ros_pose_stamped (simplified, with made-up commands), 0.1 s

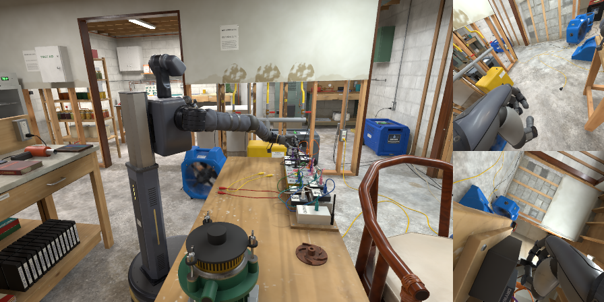R 718 -370 83, -20 -95 -25, 97 -22 6, 1, tips 18 35 106, 19 56 108, 6 45 62, -10 43 56, -22 42 51. L 539 332 172, -5 -27 -96, -99 17 0, 8, tips 18 -30 106, 18 -63 108, 6 -44 75, -10 -40 66, -21 -39 60. Base. Camera -570 -1161 532, 63 72 -30, 74 -67 -3
right_pose: {position: {x: 0.7177, y: -0.3702, z: 0.0830}, orientation: {x: 0.627, y: 0.481, z: -0.463, w: 0.400}}
right_gripper: {position: 0.0008}
right_thumb: {thumb_x: 0.0176, thumb_y: 0.0345, thumb_z: 0.1059}
right_index: {index_x: 0.0195, index_y: 0.0559, index_z: 0.1079}
right_middle: {middle_x: 0.0065, middle_y: 0.0448, middle_z: 0.0625}
right_ring: {ring_x: -0.0104, ring_y: 0.0428, ring_z: 0.0558}
right_little: {little_x: -0.0219, little_y: 0.0416, little_z: 0.0508}
left_pose: {position: {x: 0.5392, y: 0.3316, z: 0.1719}, orientation: {x: 0.638, y: -0.758, z: 0.088, w: 0.106}}
left_gripper: {position: 0.0080}
left_thumb: {thumb_x: 0.0179, thumb_y: -0.0304, thumb_z: 0.1065}
left_index: {index_x: 0.0178, index_y: -0.0633, index_z: 0.1075}
left_middle: {middle_x: 0.0063, middle_y: -0.0435, middle_z: 0.0747}
left_ring: {ring_x: -0.0097, ring_y: -0.0400, ring_z: 0.0659}
left_little: {little_x: -0.0212, little_y: -0.0389, little_z: 0.0595}
base: {forward: 0.0000, left: 0.0000, turn_left: 0.000}

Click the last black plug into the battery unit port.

right_pose: {position: {x: 0.7177, y: -0.3703, z: 0.0794}, orientation: {x: 0.627, y: 0.482, z: -0.463, w: 0.400}}
right_gripper: {position: 0.0000}
right_thumb: {thumb_x: 0.0192, thumb_y: 0.0410, thumb_z: 0.1032}
right_index: {index_x: 0.0202, index_y: 0.0497, index_z: 0.1045}
right_middle: {middle_x: 0.0065, middle_y: 0.0441, middle_z: 0.0631}
right_ring: {ring_x: -0.0106, ring_y: 0.0429, ring_z: 0.0557}
right_little: {little_x: -0.0211, little_y: 0.0409, little_z: 0.0512}
left_pose: {position: {x: 0.5397, y: 0.3316, z: 0.1716}, orientation: {x: 0.638, y: -0.758, z: 0.088, w: 0.107}}
left_gripper: {position: 0.0083}
left_thumb: {thumb_x: 0.0179, thumb_y: -0.0305, thumb_z: 0.1065}
left_index: {index_x: 0.0178, index_y: -0.0637, index_z: 0.1077}
left_middle: {middle_x: 0.0063, middle_y: -0.0437, middle_z: 0.0756}
left_little: {little_x: -0.0210, little_y: -0.0389, little_z: 0.0597}
